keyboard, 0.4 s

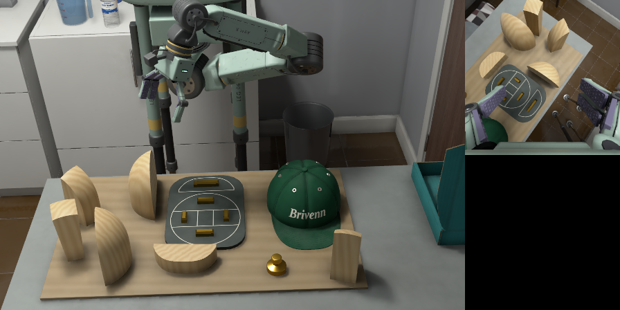R -206 821 1281, -35 91 -24, -61 -3 80, 120. Base. Camera 1898, -2 60 80, 100 4 0

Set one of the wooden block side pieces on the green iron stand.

> a68 f29 s16 k4 q9 l4 x38
